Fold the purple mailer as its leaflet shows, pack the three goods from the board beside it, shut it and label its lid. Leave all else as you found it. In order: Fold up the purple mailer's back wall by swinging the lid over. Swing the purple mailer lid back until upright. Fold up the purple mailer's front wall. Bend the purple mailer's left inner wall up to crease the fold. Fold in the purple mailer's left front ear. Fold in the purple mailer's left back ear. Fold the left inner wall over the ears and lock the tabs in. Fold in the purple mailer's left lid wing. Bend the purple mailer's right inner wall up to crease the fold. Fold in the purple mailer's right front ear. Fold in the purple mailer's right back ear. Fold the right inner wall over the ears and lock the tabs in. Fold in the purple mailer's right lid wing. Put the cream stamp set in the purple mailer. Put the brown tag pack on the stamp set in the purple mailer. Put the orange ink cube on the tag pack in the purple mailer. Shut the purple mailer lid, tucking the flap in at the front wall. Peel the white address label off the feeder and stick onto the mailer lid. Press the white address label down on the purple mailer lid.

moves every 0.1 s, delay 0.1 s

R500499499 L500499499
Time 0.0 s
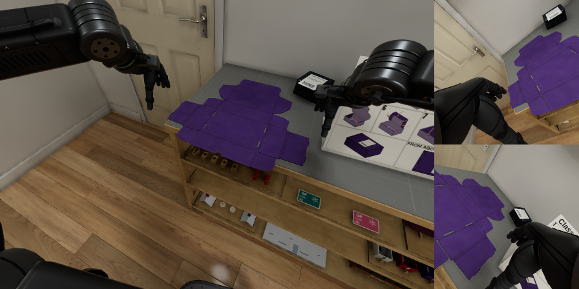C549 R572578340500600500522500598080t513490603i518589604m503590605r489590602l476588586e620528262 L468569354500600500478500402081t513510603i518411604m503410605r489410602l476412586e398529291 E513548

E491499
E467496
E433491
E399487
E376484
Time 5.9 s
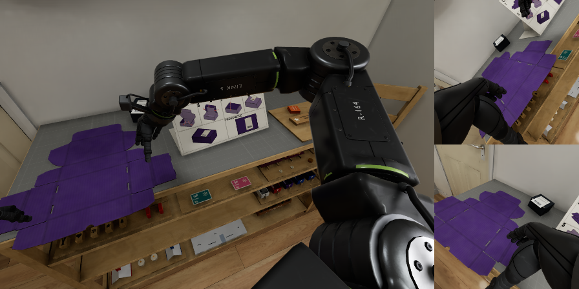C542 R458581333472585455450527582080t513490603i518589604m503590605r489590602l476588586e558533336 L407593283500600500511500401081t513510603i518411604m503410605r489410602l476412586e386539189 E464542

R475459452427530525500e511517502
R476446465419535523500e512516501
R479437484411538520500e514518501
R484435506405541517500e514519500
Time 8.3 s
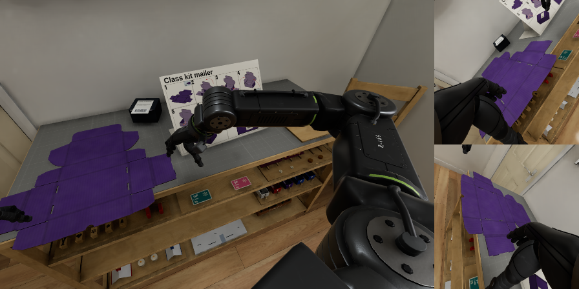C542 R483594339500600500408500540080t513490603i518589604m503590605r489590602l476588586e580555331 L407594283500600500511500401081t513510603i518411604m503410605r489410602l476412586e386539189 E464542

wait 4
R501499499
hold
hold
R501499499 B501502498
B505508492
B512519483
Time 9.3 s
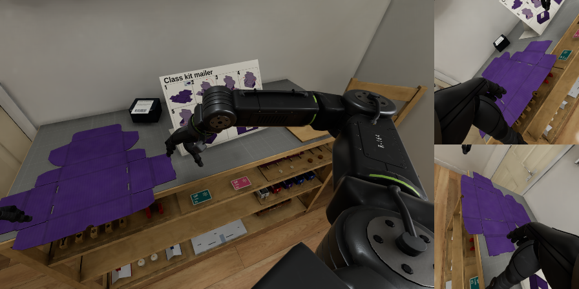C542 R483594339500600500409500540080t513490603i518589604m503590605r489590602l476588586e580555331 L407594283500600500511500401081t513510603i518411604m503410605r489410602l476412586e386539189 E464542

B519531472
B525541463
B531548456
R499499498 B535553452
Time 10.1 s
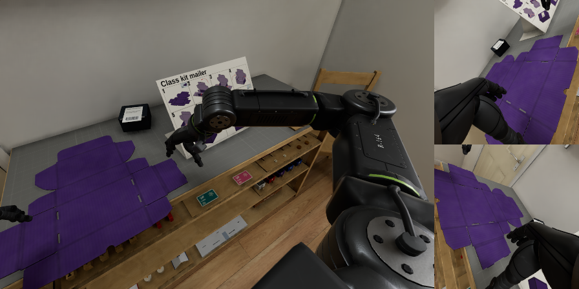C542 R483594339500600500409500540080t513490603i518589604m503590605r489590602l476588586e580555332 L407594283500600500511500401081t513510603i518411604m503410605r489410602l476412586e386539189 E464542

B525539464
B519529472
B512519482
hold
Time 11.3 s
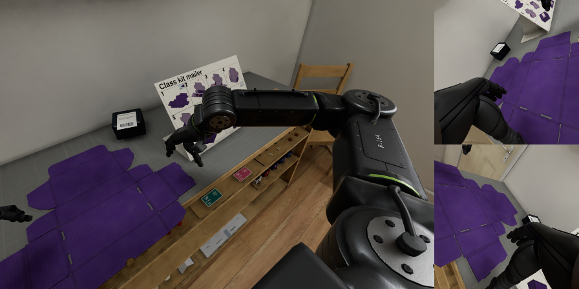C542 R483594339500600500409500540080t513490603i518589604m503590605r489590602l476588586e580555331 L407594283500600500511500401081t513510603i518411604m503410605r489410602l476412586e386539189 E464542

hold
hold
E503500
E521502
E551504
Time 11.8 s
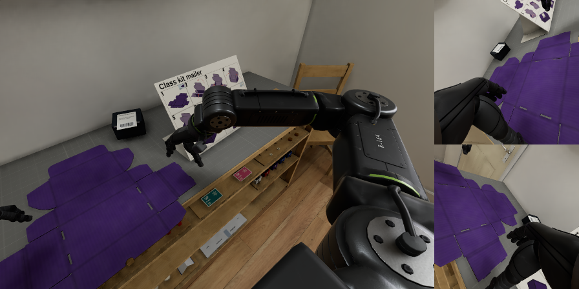C542 R483594339500600500409500541080t513490603i518589604m503590605r489590602l476588586e580555331 L407594284500600500511500401081t513510603i518411604m503410605r489410602l476412586e386539189 E464542

E586508
E612510
E624512
E616511
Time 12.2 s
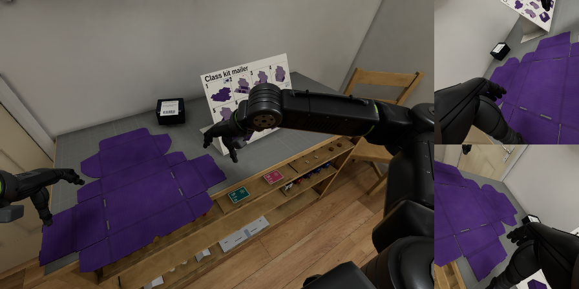C544 R515593342500600500423500564080t513490603i518589604m503590605r489590602l476588586e606554307 L426593309500600500483500401081t513510603i518411604m503410605r489410602l476412586e380538224 E480544

E591509
hold
hold
hold
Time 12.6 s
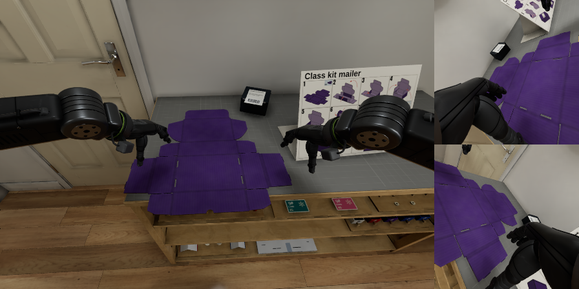C546 R561592328500600500456500590080t513490603i518589604m503590605r489590602l476588586e629554260 L466592335500600500444500417081t513510603i518411604m503410605r489410602l476412586e389538276 E504546

hold
hold
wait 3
Li499500500m500508500r500503501
Li497500500m500529494r500520500l501510505
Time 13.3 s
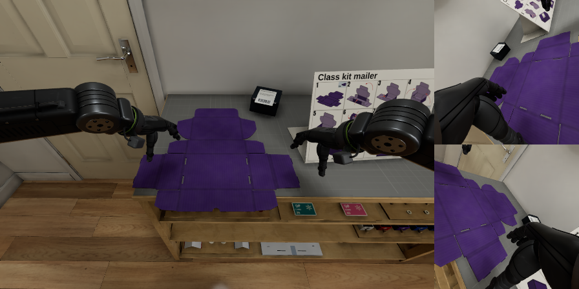C546 R564592327500600500459500591080t513490603i518589604m503590605r489590602l476588586e630554256 L470592336500600500441500419081t513510603i518411604m503411605r489410602l476412586e391537280 E506546

Li496500500m501546476r501549484l504536503
Li496500500m502540464r502550462l506553484
Lm502521469r502531458l504541461
Ll502516464
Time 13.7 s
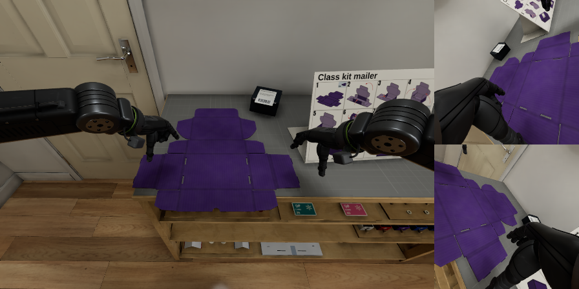C546 R564592327500600500459500591080t513490603i518589604m503590605r489590602l476588586e630553256 L470592336500600500441500419062t513510603i513412604m505460576r491464575l481461580e391537280 E506546

Lm500502494l500500481
Lm500501495r500500496l501500495
Lr500499497l500500497
Ri499500500m500492500r500497501 Lr500500498l500500498
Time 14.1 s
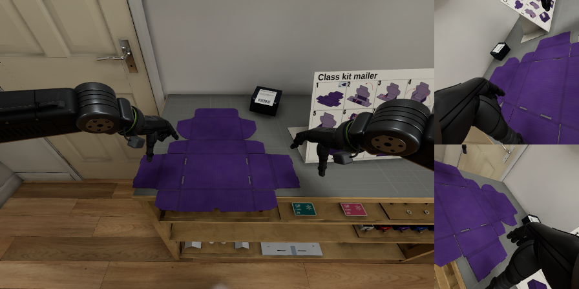C546 R564592327500600500459500591080t513490603i518589604m503590605r489590602l476588586e630553256 L470592336500600500441500419060t513511603i513412604m505464564r492467558l482468552e391537280 E506546

Ri497500500m500471494r500480500l501490505 Lr500500499
Ri496500500m501454476r501451484l504464503 Lr500499499
Ri496500500m502460464r502450462l506447484
Rm502479469r502470458l504459461
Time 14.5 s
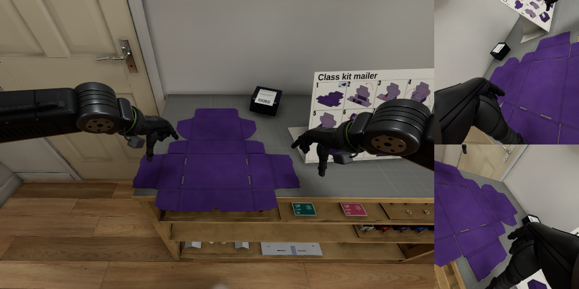C546 R564592327500600500459500591067t513490603i514589604m503549590r490551594l479561592e630554256 L470592336500600500441500419060t513511603i513412604m505464562r492467556l482467550e391537280 E506546

Rl502484464
Rm500498494l500499481
Rm500499495l501500496
R497500498500498500500r500500496l500500497 L499500503501499500500
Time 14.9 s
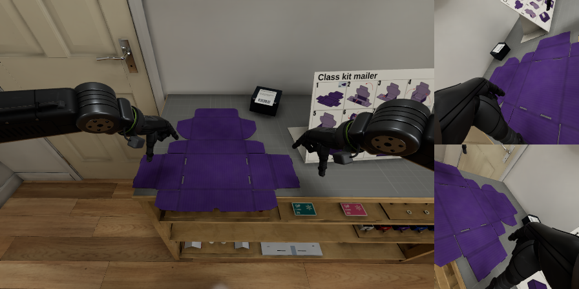C546 R564592327500600500459500591060t513489603i513588604m505537566r492533559l482532552e630553256 L470592336500600500441500419060t513511603i513412604m505464562r492466555l482467550e391537280 E506546

R489502496502494499500r500501497l500500499 L495503516503496499500
R479504493503488498500r500500498l500500499 L491506532506492498500
R469506490504483497500l500500499 L487509547508488497500
R463507489505480497500 L485510555510486497500
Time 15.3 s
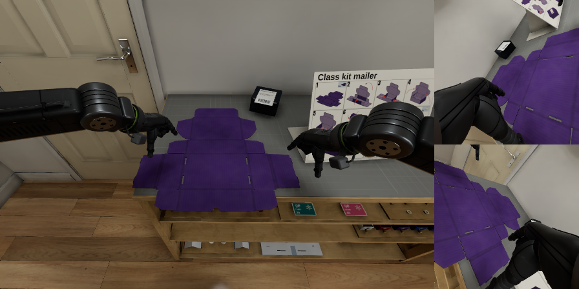C546 R559593326501600502452499588060t513489603i513588604m505536562r492534556l482532551e630554257 L468593343501600504446504416060t513511603i513412604m505464562r492466555l482467550e391538281 E506546

R461508488505479497500 L485511559511485497500e513506519
R461509488505479497500 L485511560511484497500e515508521
R461509487505479497500 L485511560511484496500e517509522
R461509487505478497500 L485511560511484496500e519511523
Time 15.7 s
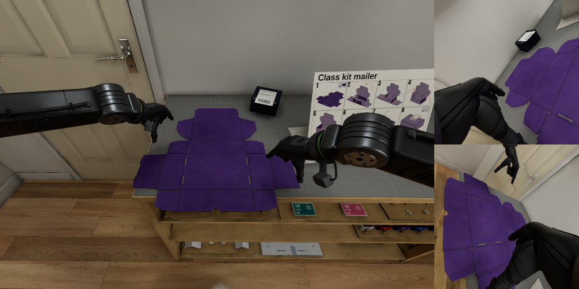C546 R547597322504600509432496573060t513489603i513588604m505536562r492533556l482532550e627556263 L463598363503599516462516409060t513511603i513412604m505464562r492466555l482467550e395541287 E506546

R461509487506478497500 L486512561512485497500
R462510488505478497500 L486511561512485497500
R462511488505478497500 L487512561511485497500
R462511488505478497500 L488511561511485497500
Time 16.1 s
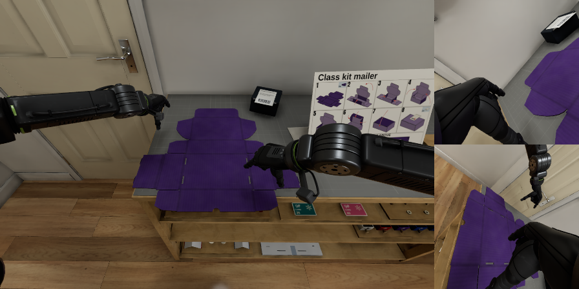C546 R533600318505599516415496553060t513489603i513588604m505536562r492533556l482532550e622558271 L458601385503596528479528406060t513511603i513412604m505464562r492466555l482467550e402545295 E506546

R461511488506479497500e478505526 L490511561511486497500e537522528
R462512487506479497500 L492510558510487497500
R462513487505479497500 L495509550508490498500
R462514487505478497500 L498506539506493499500
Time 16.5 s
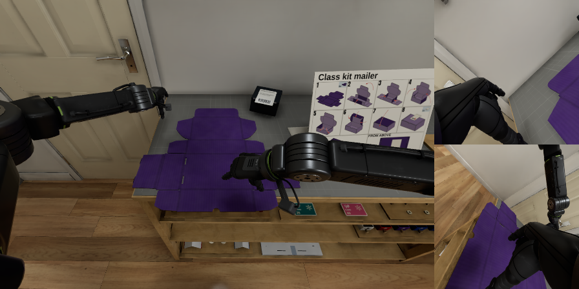C546 R520604315504597524405497529060t513489603i513588604m505536562r492533556l482532550e614560280 L454605406501592538495538408060t513511603i513412604m505464562r492466555l482467550e413551304 E506546

R464515488505479497500 L500503523
R467517489504481498500 L501501510502498500500
R475519491503486498500
R484523494502491499500
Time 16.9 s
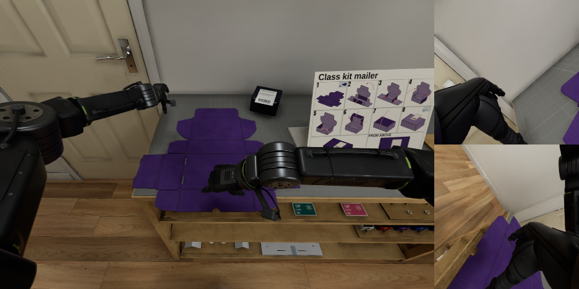C546 R508609311501596529400499506060t513489603i513588604m505536562r492533556l482532550e605563288 L454607414500591542500542409060t513511603i513412604m505464562r492466555l482467550e422556308 E506546

R493531497
R498537498
R500538498
R500532498501500500500
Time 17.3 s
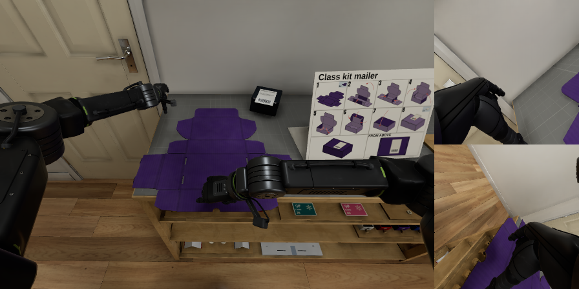C546 R505620310500595531400500500060t513489603i513588604m505536562r492533556l482532550e601569289 L454607414500591542500542409060t513511603i513412604m505464562r492466555l482467550e423556308 E506546

R500522498502500500500
R500514498505500500500
R501509497509500500500
R501507497513500500500
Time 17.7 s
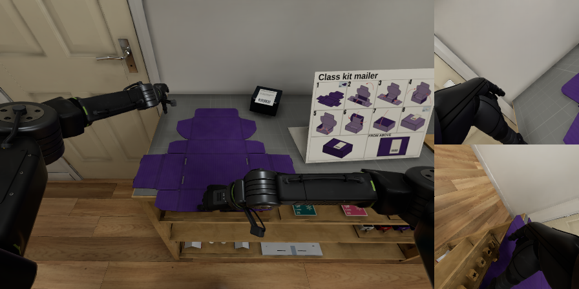C546 R505628310500594534400500500060t513489603i513588604m505536562r492533556l482532550e601575288 L454607414500591542500542409060t513511603i513412604m505464562r492466555l482467550e423556308 E506546

R501506496514500500500
R500506497514500500500
Ri501502499
hold
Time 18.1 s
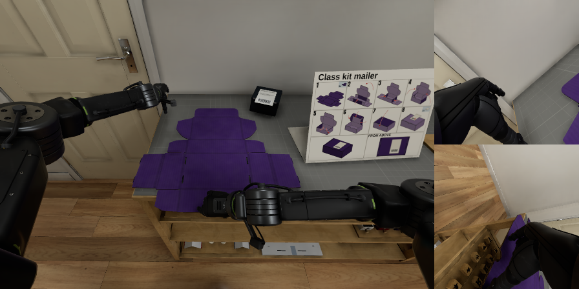C546 R505630310500588548400500500060t512489603i512588604m505536562r492533556l482532550e601580285 L454607414500591542500542409060t513511603i513412604m505464562r492466555l482467550e423556309 E506546

R501501499
Re500497501
Rt501501500i501503499
hold
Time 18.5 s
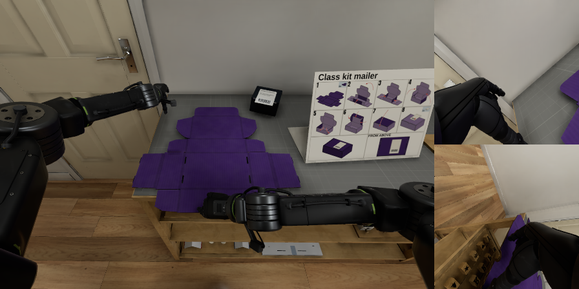C546 R505630310500587550400500500060t512489603i512587604m505536562r492533556l482532550e602582284 L454607414500591542500542409060t513511603i513412604m505464562r492466555l482467550e423556309 E506546

Ri502504499
Rt502501501
hold
hold
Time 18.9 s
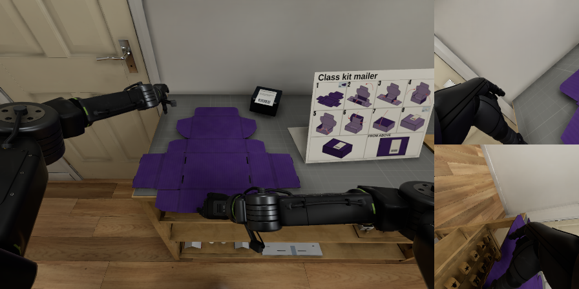C546 R505630310500587550400500500061t512489603i513591603m505536562r492533556l482532550e601581285 L454607414500591542500542409060t513511603i513412604m505464562r492466555l482467550e423556309 E506546

R500503499505500500500t503501500i501500500
R500504499509500500500
R500504498508500500500
Ri500499500
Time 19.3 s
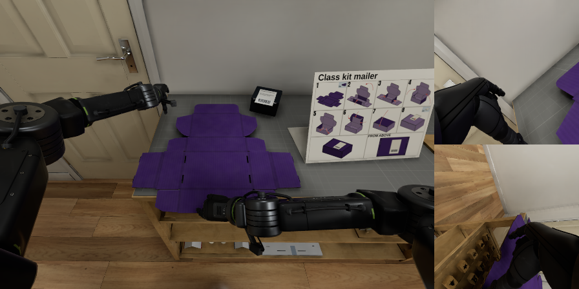C546 R505631310500584555400500500062t513489603i514591603m505536562r492533556l482532550e601583284 L454607414500591542500542409060t513511603i513412604m505464562r492466555l482467550e423556309 E506546

hold
Ri500499501
Rt503502500
Ri500498501
Rt505503501
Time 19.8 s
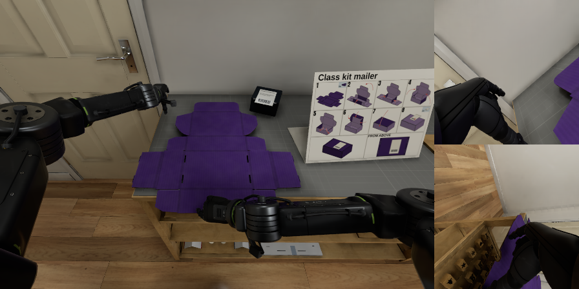C546 R505631310500582557400500500061t512489603i513590603m505536562r492533556l482532550e601584283 L454607414500591542500542409060t513511603i513412604m505464562r492466555l482467550e423556309 E506546

Rt503503501
hold
Rt504503500
Rt505503500
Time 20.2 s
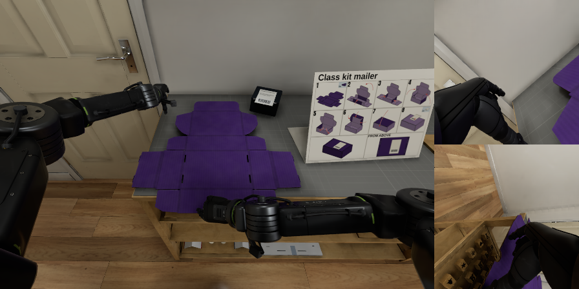C546 R505631310500582557400500500060t513490603i513589604m505536562r492533556l482532550e601584283 L454607414500591542500542409060t513511603i513412604m505464562r492466555l482467550e423556309 E506546

Ri500498500
Rt502502500
Rt500502500
Rt502502500
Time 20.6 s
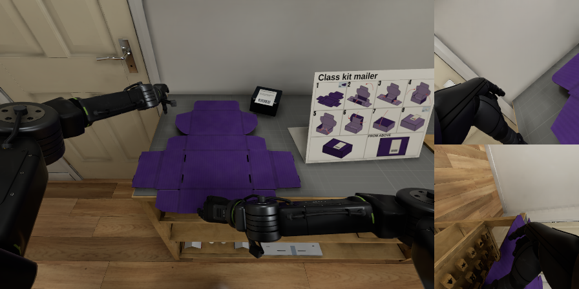C546 R505631310500582557400500500058t514491602i513588604m505536562r492533556l482532550e601584283 L454607414500591542500542409060t513511603i513412604m505464562r492466555l482467550e423556309 E506546

Rt500502500
Rt503502500
Rt500502501i501498501
Rt503501501i501496502
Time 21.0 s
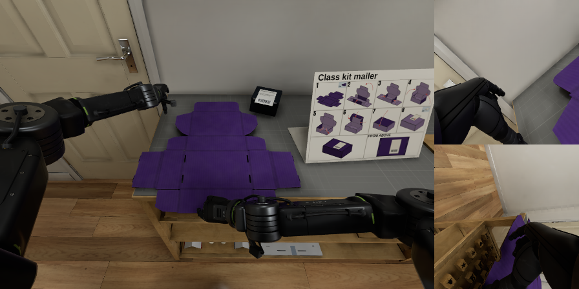C546 R505631310500582557400500500058t513492602i512588603m505536562r492533556l482532550e601584283 L454607414500591542500542409060t513511603i513412604m505464562r492466555l482467550e423556309 E506546

Ri501495502
Rt501502501i501494502
Rt501502500i501494501
Rt502502500i501494501
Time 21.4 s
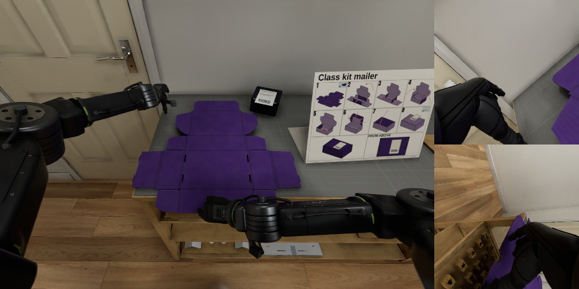C546 R505631310500582557400500500057t514492603i513587604m505536562r492533556l482532550e602584283 L454607414500591542500542409060t513511603i513412604m505464562r492466555l482467550e423556309 E506546

Rt501501500
Rt501500500i501495501
Rt500501500i501494502
Rt502500500i501493502 Lt513507497i505498499m500504502r500503503l501502503
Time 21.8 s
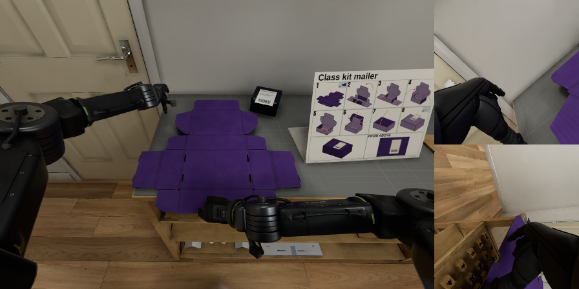C546 R505631310500582557400500500055t515493603i513584605m505536562r492533556l482532550e602584283 L454607414500591542500542409060t513511603i513412604m505464562r492466555l482467550e423556309 E506546

Rt501500500i501493502 Lt516514493i506504501r500502503l501501504
Rt500498501i501493502 Lt514515492i505515504m500503502r500502504l501501504
Rt499497500 Lt512510493i504516503m500502504r500502504l501501504
Rt499497500i501494501 Lt513505495i502516502m500502504
